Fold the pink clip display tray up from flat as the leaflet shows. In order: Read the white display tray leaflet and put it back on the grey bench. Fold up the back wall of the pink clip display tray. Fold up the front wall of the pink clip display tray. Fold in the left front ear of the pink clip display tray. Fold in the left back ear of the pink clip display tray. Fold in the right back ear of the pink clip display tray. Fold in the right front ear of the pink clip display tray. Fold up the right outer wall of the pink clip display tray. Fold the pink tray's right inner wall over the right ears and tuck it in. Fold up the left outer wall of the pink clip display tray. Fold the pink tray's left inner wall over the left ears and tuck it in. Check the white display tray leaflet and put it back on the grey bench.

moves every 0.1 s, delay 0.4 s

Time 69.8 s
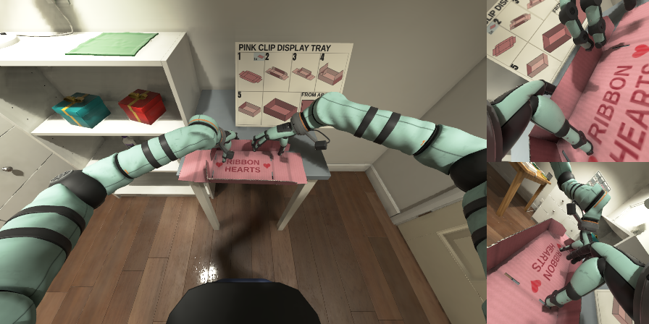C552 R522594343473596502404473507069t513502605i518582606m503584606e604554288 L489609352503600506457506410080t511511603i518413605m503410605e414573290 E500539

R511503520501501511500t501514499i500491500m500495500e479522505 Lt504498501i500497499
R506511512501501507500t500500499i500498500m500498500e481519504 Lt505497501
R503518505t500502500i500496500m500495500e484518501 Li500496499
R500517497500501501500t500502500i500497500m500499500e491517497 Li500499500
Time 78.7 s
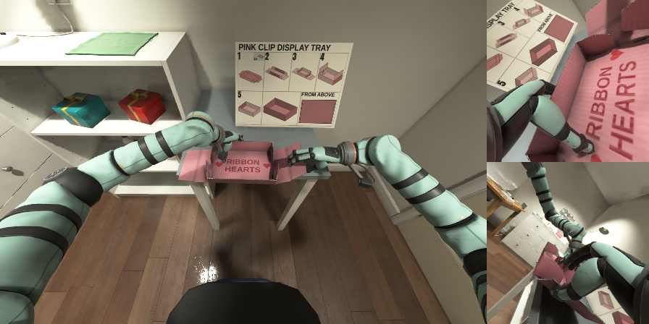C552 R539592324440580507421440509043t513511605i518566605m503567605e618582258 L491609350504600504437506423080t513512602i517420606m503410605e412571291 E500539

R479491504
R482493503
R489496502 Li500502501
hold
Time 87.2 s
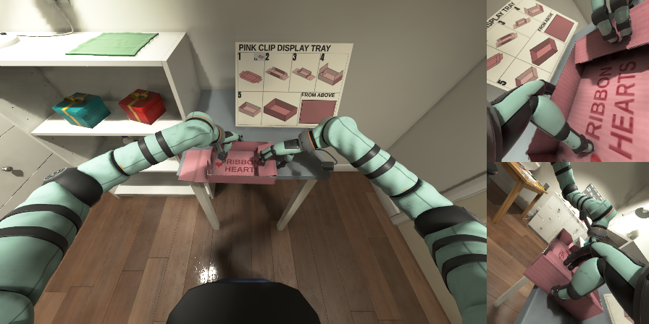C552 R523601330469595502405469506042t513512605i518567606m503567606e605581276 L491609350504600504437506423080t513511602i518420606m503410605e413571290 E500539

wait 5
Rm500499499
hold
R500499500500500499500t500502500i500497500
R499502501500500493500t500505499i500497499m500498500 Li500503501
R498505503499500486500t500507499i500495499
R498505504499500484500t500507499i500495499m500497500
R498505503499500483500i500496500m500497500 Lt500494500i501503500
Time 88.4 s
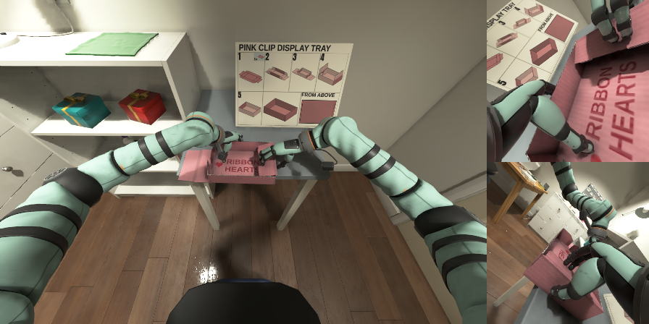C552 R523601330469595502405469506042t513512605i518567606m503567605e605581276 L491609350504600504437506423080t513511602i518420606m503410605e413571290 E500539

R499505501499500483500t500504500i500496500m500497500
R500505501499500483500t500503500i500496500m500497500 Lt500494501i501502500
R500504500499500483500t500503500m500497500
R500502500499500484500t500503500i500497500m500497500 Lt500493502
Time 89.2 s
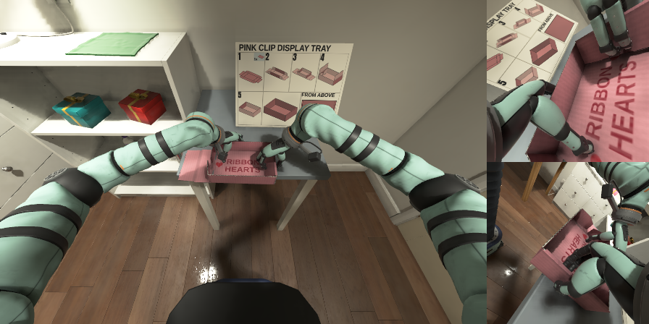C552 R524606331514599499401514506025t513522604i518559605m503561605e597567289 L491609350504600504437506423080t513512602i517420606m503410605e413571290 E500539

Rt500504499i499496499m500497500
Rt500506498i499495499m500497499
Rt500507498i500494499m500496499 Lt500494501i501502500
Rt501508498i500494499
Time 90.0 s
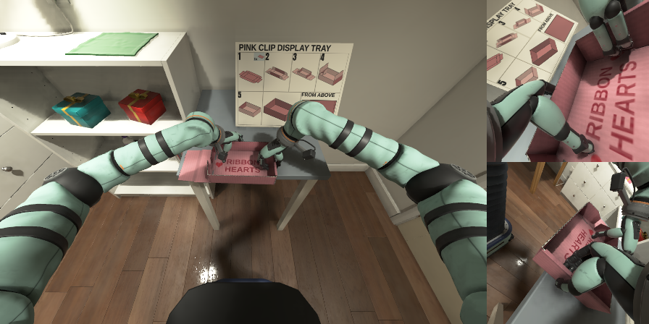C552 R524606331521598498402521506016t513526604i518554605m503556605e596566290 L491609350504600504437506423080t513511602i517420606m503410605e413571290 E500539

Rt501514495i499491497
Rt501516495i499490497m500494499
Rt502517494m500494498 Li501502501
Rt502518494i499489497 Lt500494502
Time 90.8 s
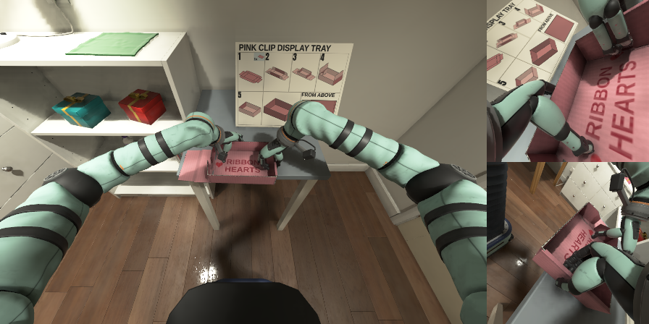C552 R524606331521598499402521506013t513527604i518552605m503554605e596566290 L491609350504600504437506423080t513512601i517419606m503410605e412571290 E500539

Rt502523490i499488495m501495498
Rt502523490 Li501502500
Rt502524489i499490496m500496499 Li501501500
Rm500496498 Lt501491502
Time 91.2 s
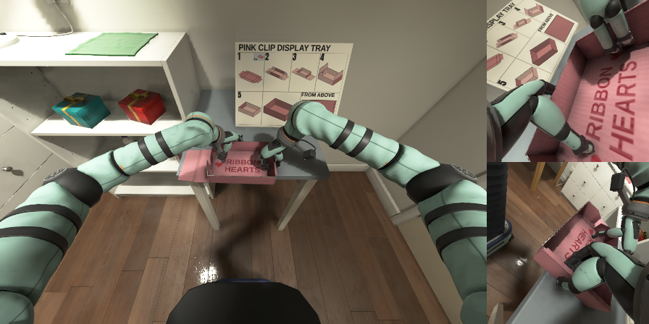C552 R525606331521598499402521506006t513530604i518548604m503549604e596566290 L491609350504600504437506423080t513512602i518419606m503410605e412571290 E500539

R499499500t503525488i499490496
Rt503526487m500496498 Lt502492501
Rt503526486i500488494 Li500501500
Rt503527486i500487494m500495498 Lt502493501
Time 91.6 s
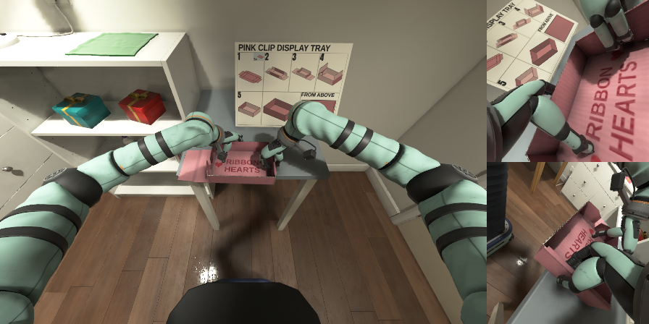C552 R525606332521598499402521506002t513531603i517545603m504546603e596566290 L491609350504600504437506423080t512512602i518420606m503410605e412571290 E500539

Rt503528485
Rt501515494i499493497m500497499
Rt501500500i502500500m500501500
Rt501499500i502501500 Li501502501
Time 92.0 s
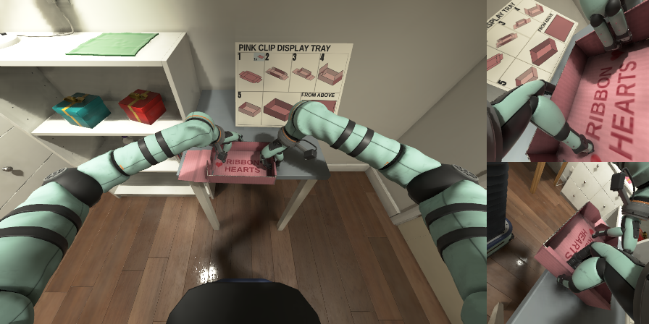C552 R525606332521598499402521506001t513532603i518545604m503547603e596566290 L491609350504600504437506423080t513511602i517419606m503410605e412571291 E500539

Rt500499500i501502500m500502500
Rt500499499i501503500m500503500 Li501503501
Rt500499499i500503500m500503500
Rt500494500i500507501m500507501
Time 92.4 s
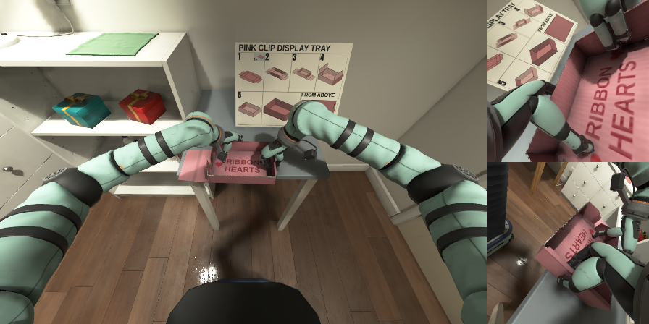C552 R525606332521598499402521506004t513530604i517546604m503547603e596566290 L491609350504600504437506423080t513511602i517419606m503410605e412571291 E500539

Rt499492500i500507501m500507501
Rt499494501i500507502 Lt502494501
Rt500497501m500503501
R501495502500500502500t500497501i500505501m500504501 Li500502500
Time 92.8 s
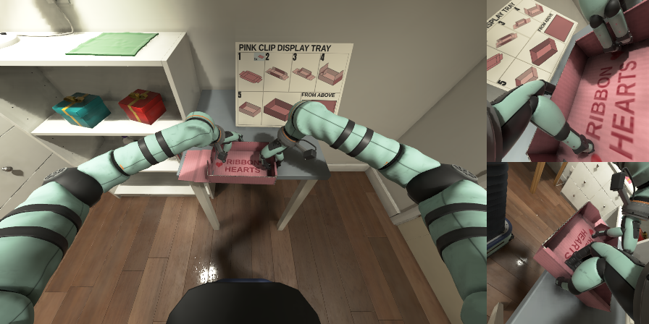C552 R525606332521598498402521506010t513527603i517549604m503550603e596566290 L491609350504600504437506423080t513511602i518419606m503410605e413571290 E500539

R503487507501500507500m500504501
R504480508501500509500t500497500i500504500m500504501
R504477506m500503500
R506478503500500502500
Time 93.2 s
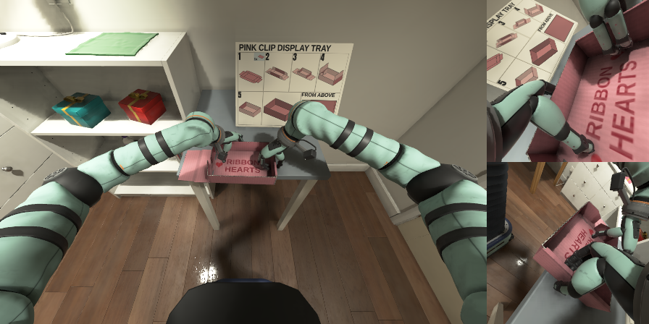C552 R525606332520598499402520506024t513520604i517557606m503557605e597565290 L491609350504600504436506423080t513511602i518419606m503410605e413571290 E500539

R510482500500500500500
R510490498 L500500499503502498500i500502501
R507499498 L501489498503506498500
R505505499500500499500 L502477497503509498500
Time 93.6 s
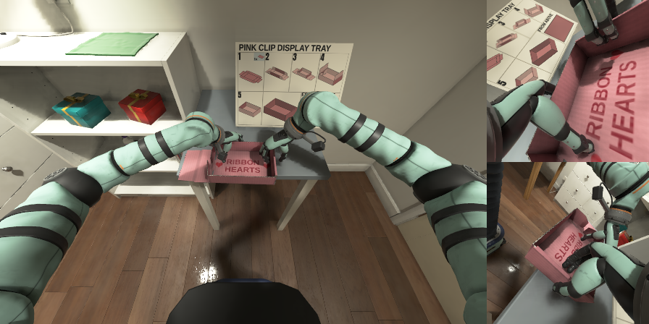C552 R526597335511599499401511506031t512517605i517561606m503561605e599562290 L491609350504600504436506423080t513511602i517420606m503410605e412571290 E500539

R502507499 L502468497502510498500t499501501i500494499
R500506498 L501467496502511498500t498504501i500491498m500501500
L499471495501511498500t498504500i500491498
R500500499499500500500t500499500i501501499m501504502 L495476493501509497500t499500500i500497499m500502500
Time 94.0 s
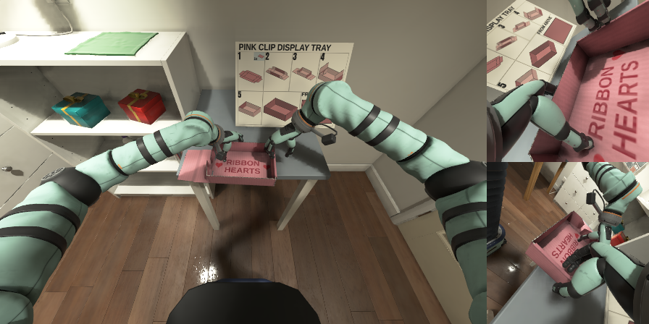C552 R530595334512599499401512506032t512517604i517561606m503562605e602561288 L491606349505600505432507427077t515506603i517421607m503410605e411569290 E500539

R500491499499500502500i501501500m501505503 L488483490502508496500
R497486499500500502500t500498500i500502500m501507503 L480488485503509494500t500495501i500503500m500505500
R491486499500500501500m500503500 L472490479504510492500t500489503i500505502m500503501
R483491500500500501500t500496500i500504500m500503499 L466492475505511490500t500498501i500499500m500501500
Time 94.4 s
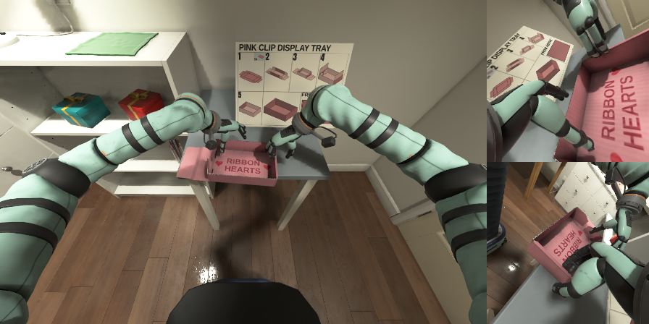C552 R530596334512599500401512506030t512517604i517561606m503559603e602562288 L492593348509599507421511439080t513510603i517413605m503411605e408563291 E500539

R474496501 L464493474505512489500t500497500i500500499m500504500
R469499502t500495500i500504500m500503500 L464494475504512489500i500505499m500509499
R468499502t500496500i500504500m500503500 L464496476504512490500i500502499m500504499
R474501501t501495500i500504500m500504500 L465500479503512490500t500494499i501505499m500504499
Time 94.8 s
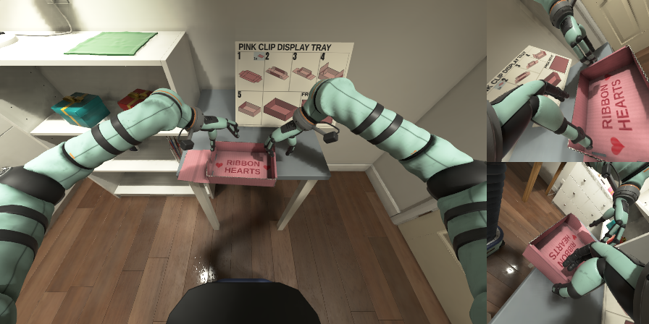C552 R527591334509600499401509506036t512516604i518563605m504565606e600560289 L482588340520597511415523452073t513503605i517418607m504415606e394565280 E500539

R483506501 L465505483502513489500t500497500i500504500m500505500
R491513500 L464509486502513489500t499492500i500505500
R497522499 L464511488501513489500t499496500i500506500m500505501
R501527499 L468510489501512490500t500491500m500505500
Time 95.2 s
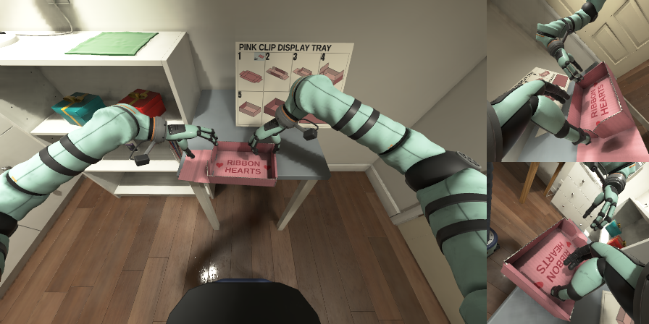C552 R514591335509600499401509506045t512511605i518568605m504568605e590560295 L467585330538592513413540470068t513502605i517421605m504421605e382569264 E500539

R502528499 L475508491501509492500t500497500i500505500m500505500e504515492
R502525499 L484505493501506495500t500497500i500505500m500505500e505513497
R502519499 L493502496t500497500m500504500
R501511499
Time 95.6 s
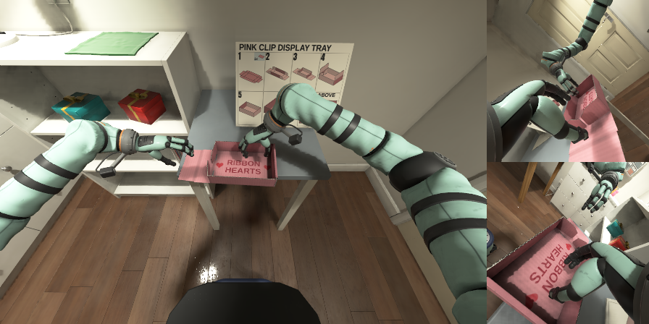C552 R511599336509600499401509506050t513508605i518570605m504571605e588565294 L452589324554584507417555488055t513494605i518428605m504427605e380577254 E500539

R502506498 Lt501491499i500506499m500503499
R502506499m499501500 Lt500499500i500501500m500501500
Ri500502500 L501500501i500499500
hold
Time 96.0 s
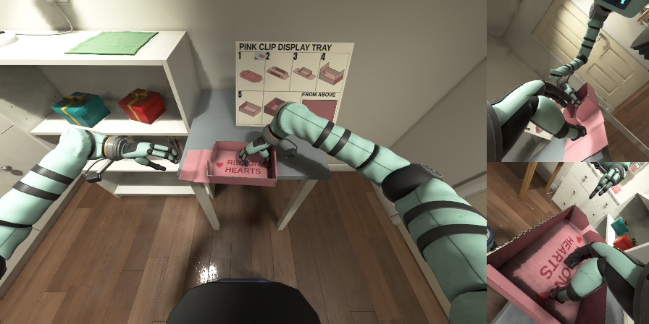C552 R511608336508600499400508506049t513508605i518569605m504570605e588570293 L446591322560580505420560495045t513490605i518433605m504432605e381579252 E500539

R502505499m500501501 L501505500500501500500
R502504499m500502501 L501516501
R502503499i501503501 L501526501500501500500
L500532501
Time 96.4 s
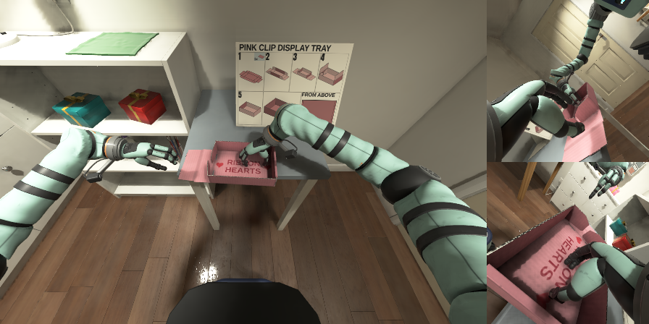C552 R511608336507600499400507506049t513508604i517569605m503570605e588571293 L446591322560580504420560495041t513487605i518434605m504434605e381580253 E500539

L501530501500501501500
Rm500501501 L503524501
L507516500
L513507499500500500500
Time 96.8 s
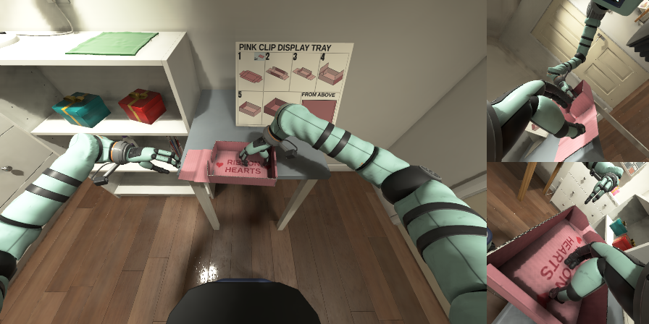C552 R511608336507600499400507506050t513508604i517570605m503570605e588570293 L446600322560580503421561496042t513488605i518433605m504434605e384585253 E500539

Ri501503500 L515499499
L513493499
L510486499
R501504499 L507478500
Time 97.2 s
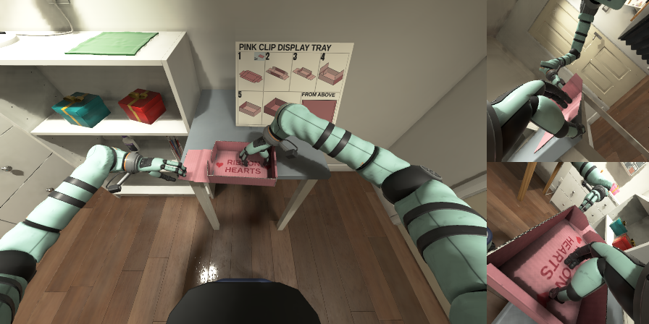C552 R511608336507600500400507506050t513508604i518570605m504571605e588570293 L448610323560580503420560497042t513488605i518433605m504434605e387589253 E500539

Ri501504501 L507472502
L510470503t500499500
L514469504
Ri501504500m499501501 L518471505
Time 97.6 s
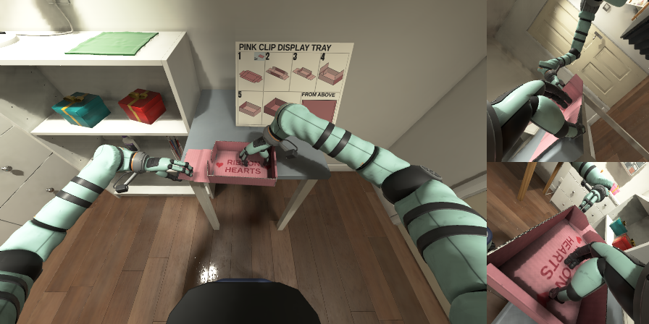C552 R511608336507600500400507506050t513508604i518570605m504571605e588570293 L453606322560580503420560496042t513489605i518433605m504434605e387588254 E500539

L521474506
L523477505t499498499
L524481504
Ri501505500 L523487503
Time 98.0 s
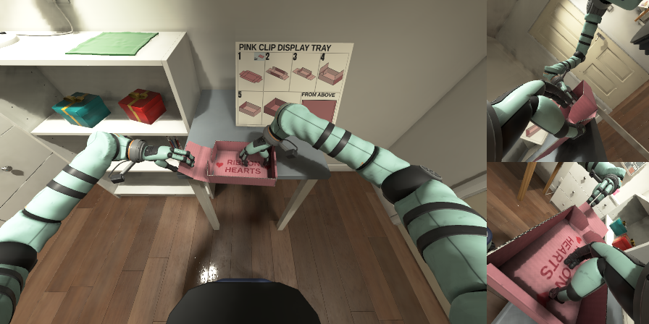C552 R511608336507600500400507506050t513508604i518570606m504571605e588570293 L458593324560580503420560497043t513489605i518433605m504434605e387583260 E500539

L521490502
L520492502
Rm499502501 L514495501t500499500
Ri501505499 L506497501
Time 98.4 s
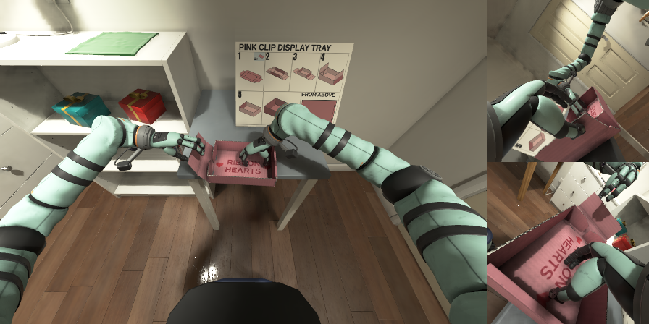C552 R511608336507600500400507506050t513508604i518570606m504570605e588570293 L468585327560580502420560497042t513488604i518433605m504434605e390581266 E500539

hold
hold
Ri500502500m500502501 Lt500499501
Ri500501500 L501499499
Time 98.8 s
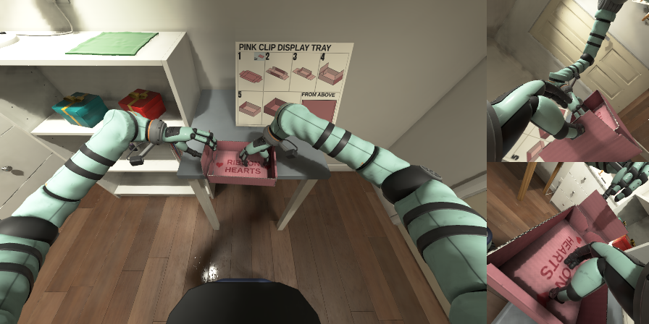C552 R511608336507600500400507506050t513508604i518571606m503571605e588570293 L475582327560580503420560497042t513488604i518433605m504434605e393581270 E500539

Ri500499500 L499499500500501500500
L489501501500502500500e497495500
Ri499498500 L477502504500504500500
Ri499497501 L467504506500504500500
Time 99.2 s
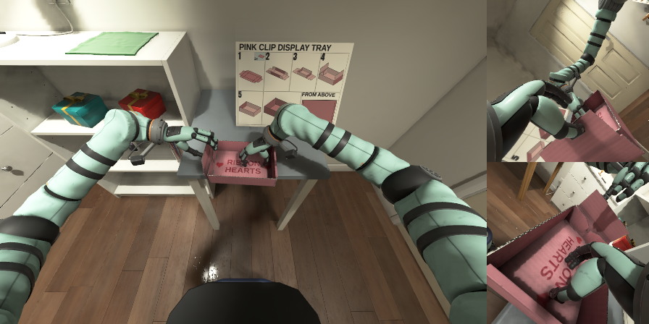C552 R511608336507600500400507506052t513508604i519574605m503570605e588570293 L475582328560580503420560497041t513488604i518433605m504434605e393581270 E500539

L461507508t500501500
Ri499496501m500503501 L459511510500501501500
L460515511e502503499
Ri499495500 L464519510e506509500
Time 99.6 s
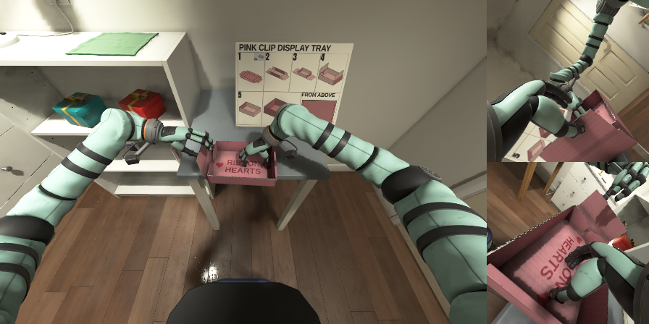C552 R511608336507600500400507506052t513507604i519574605m503570605e588571293 L468583329560580500420560500041t513487605i518433605m504434605e390579268 E500539

L469523508e509511501
Ri499495500m501504501 L475525506e508509502
Ri499494500 L483524504e509509503
L492520502e511511503
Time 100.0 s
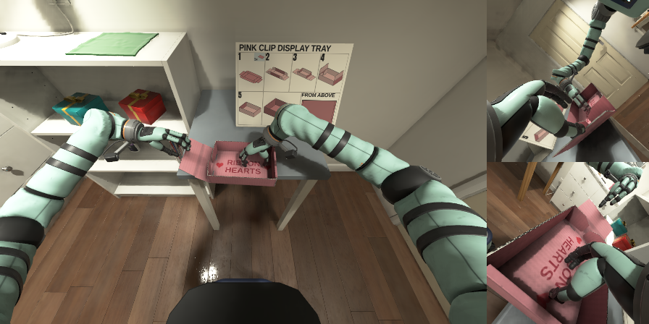C552 R511608336507600500400507506052t513507604i518573606m503570605e588571293 L450589333560580499420560501042t513488605i518433605m504434605e390581267 E500539

Ri499494500 L499515500e510509502
Ri499493500 L508506499e507506502
Rm500505501 L515496499e504503502
Ri499493500 L519486499500500500500
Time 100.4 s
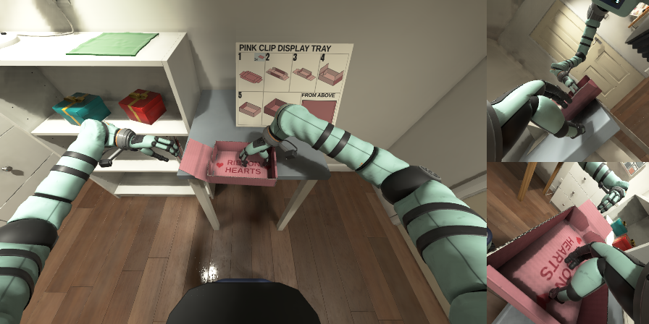C552 R511608336507600499400507506051t513507604i518573605m503570605e588571293 L440600335560580499420560501042t513488605i518433605m504434605e394585267 E500539

L521480498
L524479498
L527481498m500499500
L528485498
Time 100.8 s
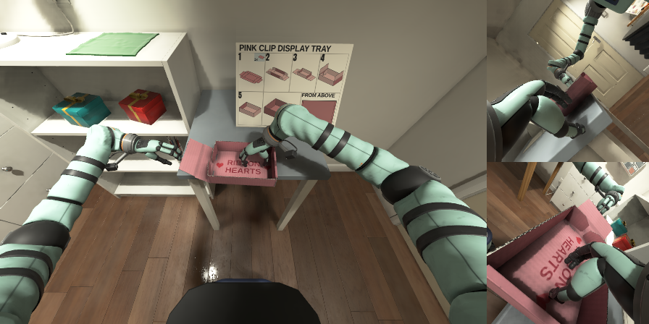C552 R511608336507600500400507506051t513507604i518572605m504570605e588571293 L444602335560580499420560501042t513488605i518433605m504434605e395587267 E500539

Rm500506501 L528489498
L527493498500500501500
L526496498500500502500
L525498498
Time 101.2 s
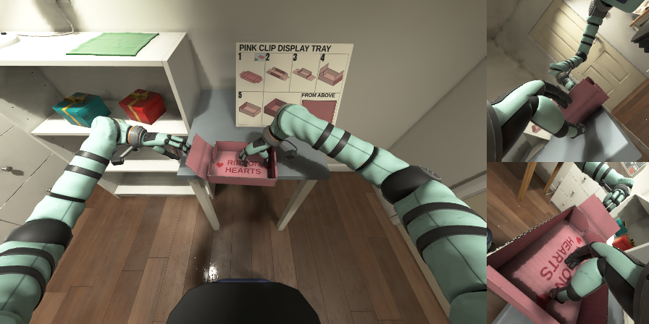C552 R511608336507600500400507506050t513507604i517571605m503570605e588571293 L454593335560580499420560501042t513488605i518433605m504434605e397587269 E500539

Ri500494500 L524501499500500501500
Rm500506501 L522506499500500503500
L520510498500500506500
L516511498500500511500
